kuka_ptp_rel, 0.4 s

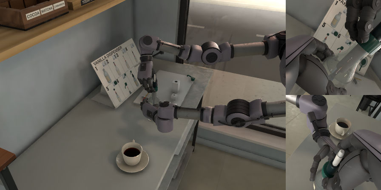R joints 75 2 30 36 -108 -52, 649 -199 990, -36 -1 -93, 36 92 -15, 34, tips 15 21 125, 22 69 125, 5 70 126, -11 40 66, -27 37 59. L joints 55 -20 25 69 -49 -9, 648 -201 895, -27 -93 -26, -96 28 0, 57, tips 15 -11 124, 24 -82 125, 5 -84 126, -14 -84 122, -34 -78 109. Torso joints 400. Base. Camera 694 895 1694, 1 -82 -57, -100 -1 0

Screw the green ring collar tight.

R: PTP_REL {A1 -1.82, A2 0.15, A3 3.87, A4 0.48, A5 -0.77, A6 2.62}
R: GRIP(16.7)
R: SET_thumb({thumb_x 0.9, thumb_y 17.7, thumb_z -3.4})
R: SET_index({index_x -0.3, index_y -4.2, index_z -1.6})
R: SET_middle({middle_x 0.0, middle_y -4.0, middle_z -2.6})
R: SET_ring({ring_x 0.1, ring_y -0.1, ring_z -2.5})
R: SET_little({little_x 0.4, little_y -0.6, little_z -1.4})
L: PTP_REL {A1 -0.06, A2 -0.01, A3 0.13, A4 -0.08, A5 -0.03, A6 0.09}
L: GRIP(42.4)
